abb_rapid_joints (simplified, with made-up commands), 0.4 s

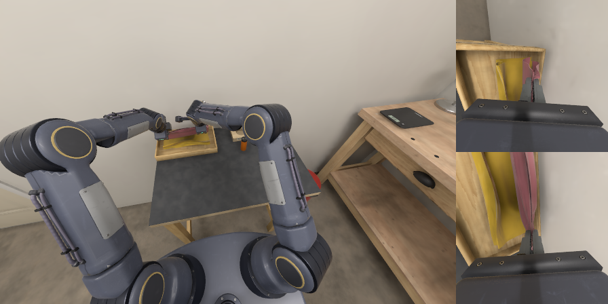R joints -26 56 1 65 -49 43 -39, 682 19 87, 58 1 -82, 82 2 58, 3. L joints -7 40 -4 81 -38 29 -61, 675 198 82, 58 1 -82, 82 2 58, 4. Torso joints 449. Base. Head -10 50. Camera 50 -13 618, 63 -11 -77, -17 -98 0
T_ROB_R: MoveAbsJ [-25.6,55.8,1.4,65.3,-49.3,42.8,-39.2], v10, fine, tool0;
T_ROB_R: g_MoveTo 3.1;
T_ROB_L: MoveAbsJ [-7.4,40.2,-3.8,80.9,-38.3,28.9,-60.8], v10, fine, tool0;
T_ROB_L: g_MoveTo 3.7;
Set_torso [448.8];
Set_base [0.0,0.0,0.0];
Set_head [-10.0,50.0];

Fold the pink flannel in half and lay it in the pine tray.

T_ROB_R: MoveAbsJ [-28.9,54.0,-3.7,77.8,-53.6,34.7,-28.6], v150, fine, tool0;
T_ROB_R: g_MoveTo 4.4;
T_ROB_L: MoveAbsJ [-11.3,39.2,-10.7,91.5,-42.8,19.6,-53.1], v150, fine, tool0;
T_ROB_L: g_MoveTo 5.0;
Set_base [0.0,0.1,0.0];
Set_head [-9.8,50.0];
